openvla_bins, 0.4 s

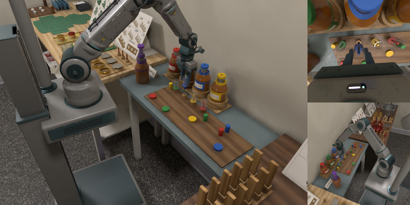R 168 -122 1267, 3 79 62, 56 50 -66, 33. Base. Camera 816, -2 -79 -61

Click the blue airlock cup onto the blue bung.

143 71 93 128 128 128 53 128 128 128
